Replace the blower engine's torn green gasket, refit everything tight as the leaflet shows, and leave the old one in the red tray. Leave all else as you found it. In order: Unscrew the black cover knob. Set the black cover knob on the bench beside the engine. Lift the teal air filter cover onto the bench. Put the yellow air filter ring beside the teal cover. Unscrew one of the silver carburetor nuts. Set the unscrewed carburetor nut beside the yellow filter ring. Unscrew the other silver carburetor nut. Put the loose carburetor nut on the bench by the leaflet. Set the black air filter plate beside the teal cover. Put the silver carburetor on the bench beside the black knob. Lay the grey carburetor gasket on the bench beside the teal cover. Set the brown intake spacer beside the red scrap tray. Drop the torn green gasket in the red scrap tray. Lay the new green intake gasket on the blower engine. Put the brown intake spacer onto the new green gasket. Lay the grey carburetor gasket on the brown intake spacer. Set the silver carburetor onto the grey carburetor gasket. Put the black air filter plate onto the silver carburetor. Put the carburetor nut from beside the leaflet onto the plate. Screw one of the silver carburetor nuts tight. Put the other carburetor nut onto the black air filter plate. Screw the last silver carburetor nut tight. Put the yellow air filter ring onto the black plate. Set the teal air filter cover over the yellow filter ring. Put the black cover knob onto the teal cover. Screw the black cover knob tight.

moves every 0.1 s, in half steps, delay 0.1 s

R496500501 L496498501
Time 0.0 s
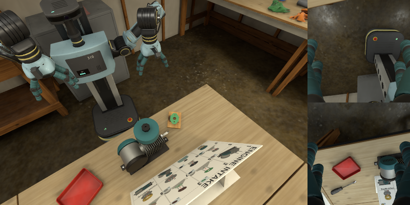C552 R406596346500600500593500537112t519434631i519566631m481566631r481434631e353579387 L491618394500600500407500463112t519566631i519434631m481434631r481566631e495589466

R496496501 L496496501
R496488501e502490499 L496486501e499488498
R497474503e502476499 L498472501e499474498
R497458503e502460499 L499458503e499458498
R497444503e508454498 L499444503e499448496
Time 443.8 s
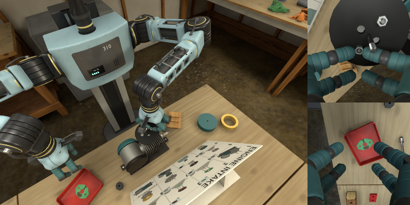C552 R423626288500600500554500416042t518471631i519529631m481528631r481471631e349575306 L491635324500600500404500527007t519512609i519488609m481489609r481511609e536575386

L495498504500462500500
hold
hold
hold
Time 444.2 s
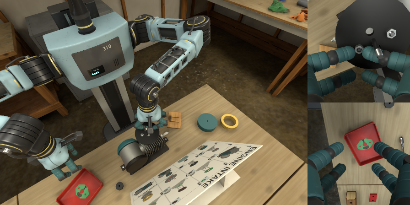C552 R423626288500600500554500416042t518471631i519529631m481528631r481471631e349575306 L489635325500600500400500491007t519512609i519488609m481489609r481512609e535574386

L499500503t500495500i500505500m500505501r500495501
L501500502500508500500
L505500503500542500500t500495499i500505499m500505500r500495500
L513500502500580500500t500499499i500501499m500501499r500499499e506508505
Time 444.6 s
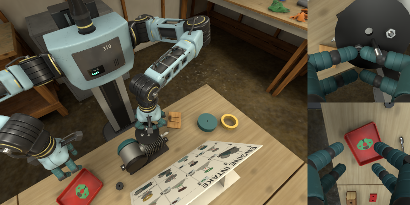C552 R423626288500600500554500416042t518471631i519529631m481528631r481471631e349575306 L489634325500600500400500493001t519508610i519491609m481492609r481508610e535574386

L518502498501610502500t500497497i500505496m500504496r500496496e505510503
L520502496500624500500t500496497i500506496m500505496r500495496e505510503
L518502492500626500500i500507496e501512497
L517502488500626500500t500495497m500505497r500495497e501514497
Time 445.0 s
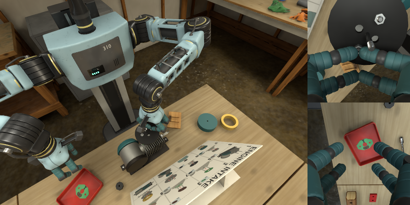C552 R423626288500600500554500416042t518471631i519529631m481528631r481471631e349575306 L492634324500600500413500550000t519508609i519491609m481494608r481506608e536575387

L514502485500626500500i500508495r500494496e498514492
L512502484500628500500t500494496m500506496e494514489
L507502483500628500500i500509494r500493495e494514489
L503502482500628500500m500507495e491512486
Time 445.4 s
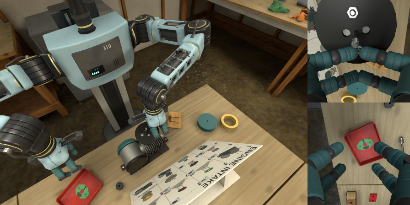C552 R423626288500600500554500416042t518471631i519529631m481528631r481471631e349575306 L494634321500600500468500595000t519508609i519491609m481494608r481506608e536577386

L500502481500628500500t500493495i500510493e488512481
L496502482500620500500i500511492m500508494r500492494e489510485
L496502489498588501500
Lt500492494i500512491m500509493r500491493
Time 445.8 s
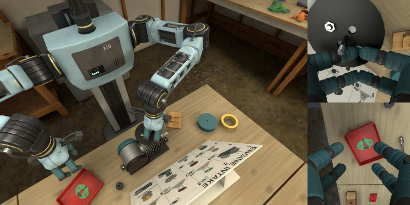C552 R423626288500600500554500416042t518471631i519529631m481528631r481471631e349575306 L494635318499600501537500593000t519508609i519491609m481495608r481505608e534579384

hold
L501502502499504498500t500491493i500513490m500510492r500490492
hold
Li500514489m500511491r500489491
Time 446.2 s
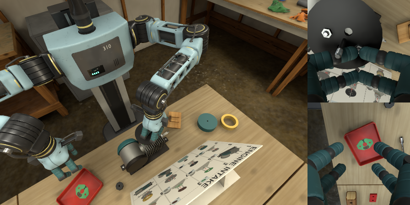C552 R423626288500600500554500416042t518471631i519529631m481528631r481471631e349575306 L494635318499600500549500587000t519508609i519491609m481495608r481505608e534580383

Lt500495497i500507495m500506496r500494496
L501502502500498500500t500499500i500499500m500499500r500501500
L502502506500472500500t500502500i500498500m500498500r500502500
L504502513500426500500t500504500i500496500m500497500r500503500
L502502520500384500500e508490512
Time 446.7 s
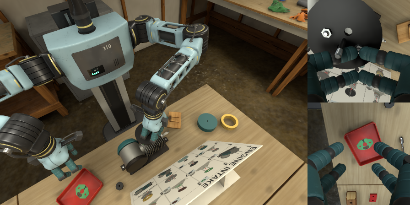C552 R423626288500600500554500416042t518471631i519529631m481528631r481471631e349575306 L494635318500600500547500588001t519508609i519491609m481493608r481507608e534580383

L502500525499358498500
L496498527500350500500i500501500
L491498526500348500500i500501500
L489498525500348500500m500498500r500502500e502486508
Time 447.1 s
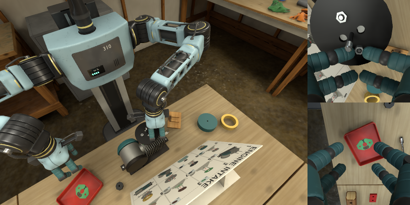C552 R423626288500600500554500416042t518471631i519529631m481528631r481471631e349575306 L494635321500600500478500598008t519512609i519488609m481491608r481509608e536578385

L486500521502348499500e499484504
L482498516502348499500m500498501r500502501e496482499
L476498512500348500500e492484494
L479498507500372500500m500499501e492486494
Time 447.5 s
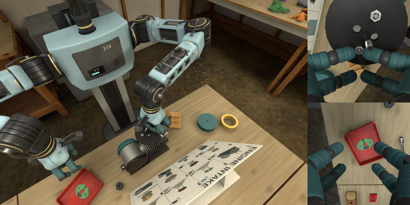C552 R423626288500600500554500416042t518471631i519529631m481528631r481471631e349575306 L492635324500600500412500547007t519512609i519489609m481490608r481510608e536576387

L487500504500418500500
Lr500501500
hold
hold
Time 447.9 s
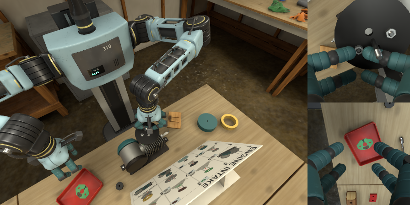C552 R423626288500600500554500416042t518471631i519529631m481528631r481471631e349575306 L489635325500600500400500493007t519512609i519489609m481489609r481511609e535574386

hold
Lt500495500i500505500m500505500r500495500
L503498503500508500500
L509498501498548501500t500495500i500505500m500505500r500495500
L517500501498594501500t500499500i500501500m500502500
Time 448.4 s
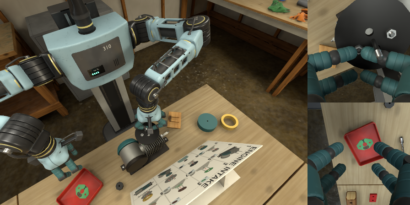C552 R423626288500600500554500416042t518471631i519529631m481528631r481471631e349575306 L489635325500600500400500493002t519509609i519491609m481492609r481509609e535574386

L520502498500632500500t500497498i500505497m500504497r500496497e508516504
L523502493500648500500t500496497i500506496m500505496r500495496e504514501
L519502488500652500500t500495497i500507496m500506496r500494496e501514497
L516502484500654500500t500495496i500508495m500506496r500494496e498516492
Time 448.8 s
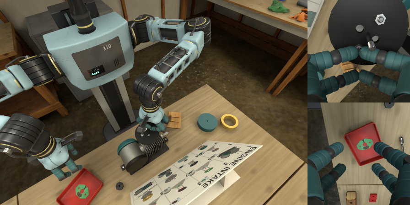C552 R423626288500600500554500416042t518471631i519529631m481528631r481471631e349575306 L492634324500600500414500551000t519508609i519492609m481494609r481506608e536576387

L513502481499654498500i500508494e494516487
L508502479499654498500t500494496i500509494m500507495r500494495e491514484
L502502479499654498500e488514481
L498502480500646500500t500493495i500510493m500508494r500493494e488512483
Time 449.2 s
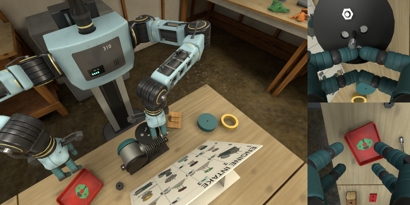C552 R423626288500600500554500416042t518471631i519529631m481528631r481471631e349575306 L494635321500600500482500598000t519508609i519492609m481495608r481506608e536578385

L498502486500606500500
L498500494500560500500i500511492r500492494
Lt500492494i500512491m500509493r500491493
L501500502
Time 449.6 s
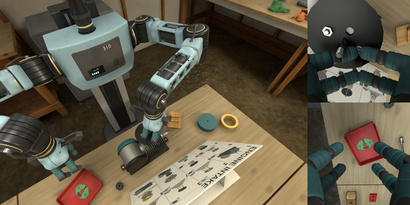C552 R423626288500600500554500416042t518471631i519529631m481528631r481471631e349575306 L494635318500600500546500589000t519508609i519492609m481495608r481506608e534580383

Li500513490m500510492r500490492
hold
Lt500495497i500507495m500505496r500495496
Lt500499500i500499500m500499500r500501500
L502500508500474500500t500502500i500498500m500498500r500502500
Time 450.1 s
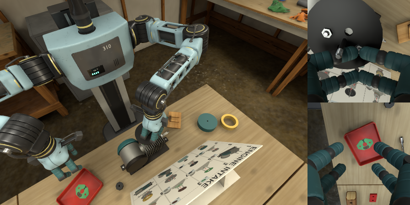C552 R423626288500600500554500416042t518471631i519529631m481528631r481471631e349575306 L494635318500600500548500587000t519508609i519492609m481495608r481506608e534580383

L504500513500428500500t500504500i500496500m500496500r500504500
L504500520500384500500
L502500525499360498500e509488514
L498500526499350498500m500497500e509484516
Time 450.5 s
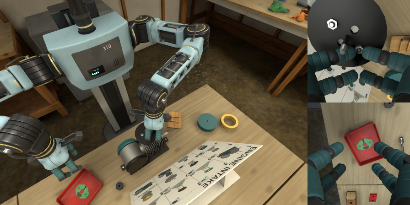C552 R423626288500600500554500416042t518471631i519529631m481528631r481471631e349575306 L494635319500600500510500600007t519512609i519488609m481491608r481510608e535580384

L491500526500348500500i500501500r500501501e506484513
L488498523498348501500i500501500r500501501e502484508
L483498520500348500500e502486508
L482498516500348500500e496484499
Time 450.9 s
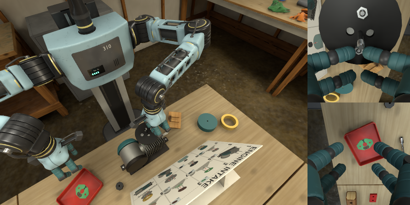C552 R423626288500600500554500416042t518471631i519529631m481528631r481471631e349575306 L493635323500600500431500573007t519512609i519489609m481489609r481511609e536577386

L476500512500346500500m500500501r500501500
L480500509500372500500
L487498504500418500500
L495498504
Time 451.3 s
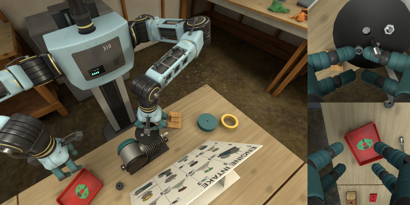C552 R423626288500600500554500416042t518471631i519529631m481528631r481471631e349575306 L489635324500600500400500501007t519512609i519489609m481489609r481511609e535575386

hold
hold
hold
Lt500494500i500505500m500505500r500495500
hold
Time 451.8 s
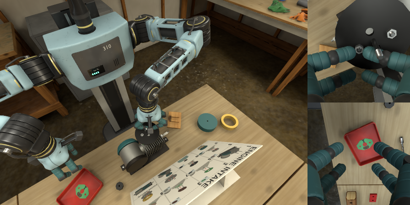C552 R423626288500600500554500416042t518471631i519529631m481528631r481471631e349575306 L489635325500600500400500491007t519512610i519489609m481489609r481512609e535574386

L501500502500502500500i500505500m500505500r500495500
L503500503500510500500t500499499i500501499
L509502501500550500500t500496497i500505496m500504497r500496497
L516502499500594500500t500495496i500507495m500506495r500495496e506510505
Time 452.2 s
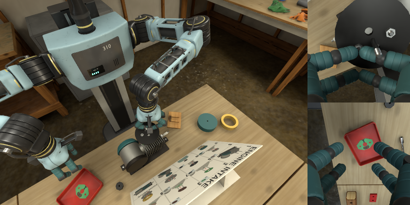C552 R423626288500600500554500416042t518471631i519529631m481528631r481471631e349575306 L489634325500600500400500495000t519508610i519492610m481493610r481507609e535574386

L522502495500630500500e505512503
L523502493500646500500i500508495m500506495r500495496e504514501
L521502487500652500500t500494496i500509494r500494496e501514496
L518502484500654500500m500507495r500494495
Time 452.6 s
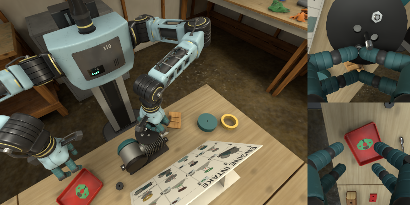C552 R423626288500600500554500416042t518471631i519529631m481528631r481471631e349575306 L492635324500600500420500560000t519508609i519492609m481495608r481506608e536576387

L513502481500654500500
L508502479500652500500t500493495i500510493m500508494r500493495
L502502479500652500500e488514481
L498502480500644500500t500492495i500512492r500492494e485508480
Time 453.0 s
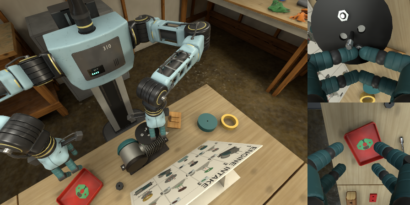C552 R423626288500600500554500416042t518471631i519529631m481528631r481471631e349575306 L494635320500600500494500600000t519508609i519492609m481495608r481506608e536579385

L496502487500606500500t500492494i500512491m500509493r500491493
hold
Lt500491493i500513490m500510492r500490492
L501502502
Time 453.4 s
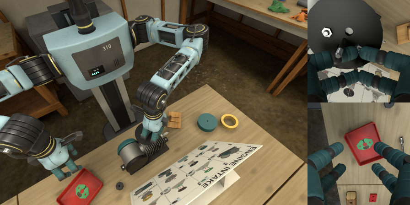C552 R423626288500600500554500416042t518471631i519529631m481528631r481471631e349575306 L494635318499600500548500588000t519508610i519492609m481495608r481506608e534580383

Li500514489m500511491r500489492
Lt500490492i500515488m500511490r500489491
Lt500495497i500508495m500506496r500494496
Lt500499500i500499500m500500501r500501500
L502502506499474498500t500502500i500498500m500498500r500502500
L504502513499428498500t500504500i500496500m500496500r500504500
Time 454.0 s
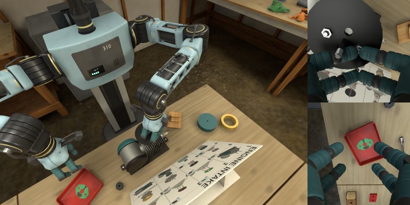C552 R423626288500600500554500416042t518471631i519529631m481528631r481471631e349575306 L494635318499600500548500588000t519508610i519491609m481494609r481507608e534580383

L504502520499384498500m500497499
L502500525500358500500e512490517
L498498528500350500500t500502500i500499500e509484516
L491498526500348500500e506484513
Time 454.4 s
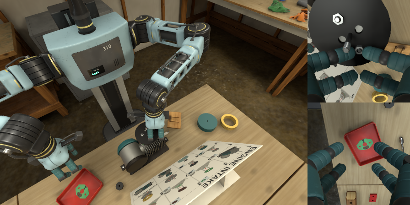C552 R423626288500600500554500416042t518471631i519529631m481528631r481471631e349575306 L494635320500600500489500599008t519512610i519488609m481491608r481510608e535579385

L486498523500348500500t500500499m500498500e502486508
L483500520500348500500t500499500r500501500e499486503
L482498516500348500500i500501500e499486503
L478498511500348500500m500499501r500501501e495486497
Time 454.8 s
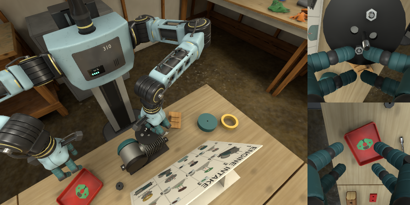C552 R423626288500600500554500416042t518471631i519529631m481528631r481471631e349575306 L492635324500600500417500556008t519512609i519488609m481490608r481510608e536577386

L482500508500372500500e492488494
L487500504500418500500
hold
hold
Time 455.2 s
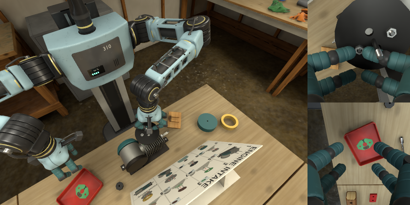C552 R423626288500600500554500416042t518471631i519529631m481528631r481471631e349575306 L489635324500600500400500494007t519512609i519489609m481489609r481511609e535574386

hold
hold
Lt500495500i500505500m500505500r500495500
hold
Lt500497500i500505500m500505500r500495500
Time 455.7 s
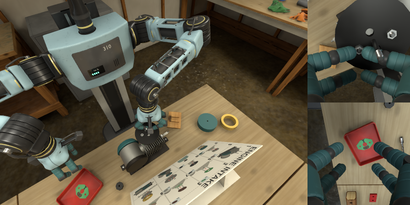C552 R423626288500600500554500416042t518471631i519529631m481528631r481471631e349575306 L489635324500600500400500492003t519510610i519490609m481491609r481509609e535574386

L503500503500510500500t500497497i500504497m500504497r500496497
L509502503500550500500i500504496
L515502501500596500500t500495497i500506496m500505496r500495496
L520500498500630500500e508516504
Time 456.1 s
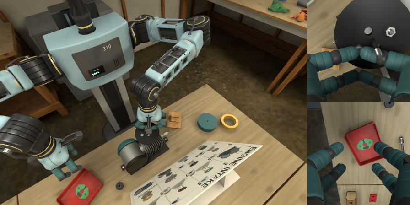C552 R423626288500600500554500416042t518471631i519529631m481528631r481471631e349575306 L490635324500600500400500506000t519509609i519492609m481494608r481506608e535574386

L521500493500646500500i500507496m500505497r500495497e504514501
L519500488500650500500e501514496
L516500484500652500500t500494496i500509494m500506496r500494496e498514492
L513500481500652500500e494514487
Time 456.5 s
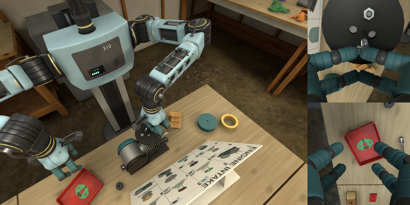C552 R423626288500600500554500416042t518471631i519529631m481528631r481471631e349575306 L493635323500600500435500576000t519508609i519492609m481494608r481506608e536577387

L508500479500652500500t500494495i500510493m500507495r500493495e491514484
L502500479500652500500e488514481
L498500480498644501500t500493495i500511492m500508494r500492494e488512483
L498500486498606501500
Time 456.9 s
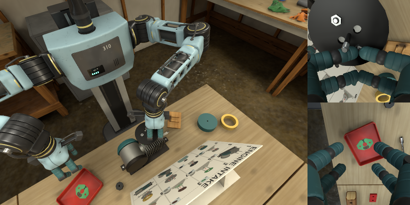C552 R423626288500600500554500416042t518471631i519529631m481528631r481471631e349575306 L494635319500600500515500599000t519508609i519492609m481494608r481505608e535579385

Lt500492494i500512491m500509493r500491493
L500500500
Lt500491493i500513490m500510492r500490492
Li500514489m500511491
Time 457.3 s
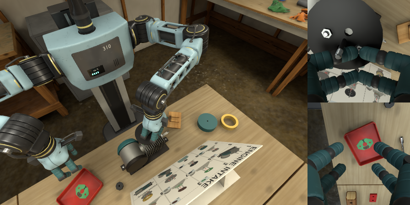C552 R423626288500600500554500416042t518471631i519529631m481528631r481471631e349575306 L494635318499600500548500587000t519508609i519492609m481495608r481505608e534580383

Lr500489491
Lt500495497i500508495m500506496r500494496
Lt500499500i500499500m500499500r500501500
L502500508500474500500t500502500i500498500m500498500r500502500
L504500513500428500500t500504500i500496500m500496500r500504500
L504500520500384500500e508492512
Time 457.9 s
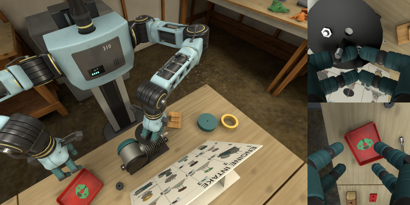C552 R423626288500600500554500416042t518471631i519529631m481528631r481471631e349575306 L494635318499600500543500591002t519509609i519491609m481493608r481507608e534580383

L502500525499360498500e509488514
L496500527500352500500i500499500m500498500r500502500e509488514
L491498526500348500500e506486511
L488498523500346500500i500501500r500502501e502484508
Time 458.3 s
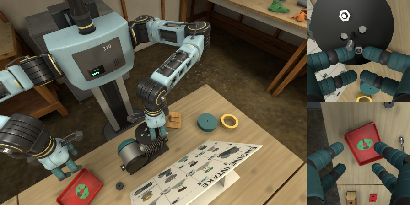C552 R423626288500600500554500416042t518471631i519529631m481528631r481471631e349575306 L494635321500600499468500595008t519512610i519488610m481490608r481510608e536578385

L484500522502346499500m500499501
L480500517500348500500
L478498511500348500500
L482498508500374500500e492486494
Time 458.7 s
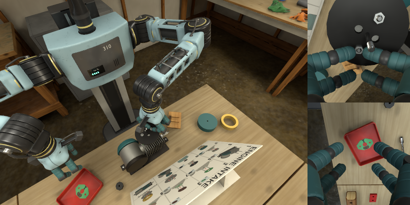C552 R423626288500600500554500416042t518471631i519529631m481528631r481471631e349575306 L491635324500600500407500537007t519512610i519489609m481489609r481511609e536576387

L487498504500418500500
L495500504
hold
hold
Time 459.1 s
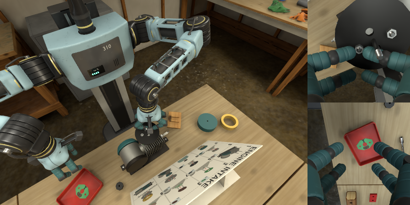C552 R423626288500600500554500416042t518471631i519529631m481528631r481471631e349575306 L489635325500600500400500492007t519512610i519489609m481489609r481511609e535574386

hold
Lt500494500i500505500m500505500r500495500
L499498503501502502500
Lt500497500i500505500m500505500r500495500
L503500501501510502500t500499499i500501499m500501499r500500499
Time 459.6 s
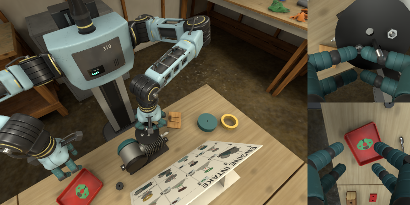C552 R423626288500600500554500416042t518471631i519529631m481528631r481471631e349575306 L489635325500600500400500492001t519509610i519491610m481492609r481508609e535574386

L509502501500550500500t500497497i500505496m500504497r500497497
L515502500500594500500t500495496i500507495m500505496r500495496
L520502496500630500500m500506496r500494496e508518504
L521502493500646500500i500508495e504514501
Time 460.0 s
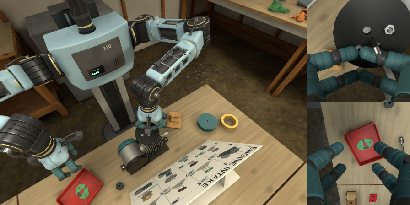C552 R423626288500600500554500416042t518471631i519529631m481528631r481471631e349575306 L490635325500600500401500513000t519508609i519492609m481494608r481507608e535575386

L519502488498652501500t500494496m500506496r500494496e501514497
L516502484498654501500i500509494e498514492
L511502482500654500500m500507495r500493496e494514489
L506502479500654500500t500493495i500510493r500493495e491514484
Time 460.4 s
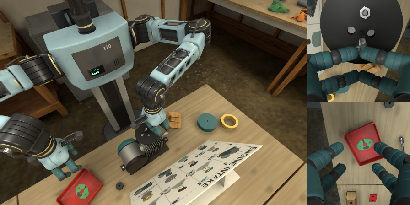C552 R423626288500600500554500416042t518471631i519529631m481528631r481471631e349575306 L493635323499600500443500582000t519508609i519492609m481495608r481506608e536578386

L502500479500652500500e488514481
L498502480498644501500t500492495i500511492m500508494r500492494e488512483
L496500487498606501500
Lt500492494i500512491m500509493r500491493
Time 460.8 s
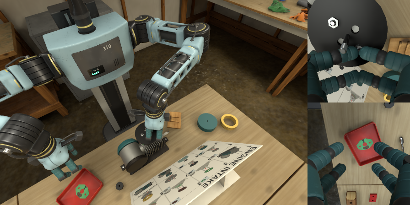C552 R423626288500600500554500416042t518471631i519529631m481528631r481471631e349575306 L494635319499600500525500597000t519508609i519492609m481495608r481506608e535580384

hold
L501502502499506498500t500491493i500514490m500510492r500490492
hold
Lt500490492i500515488m500511490r500489490
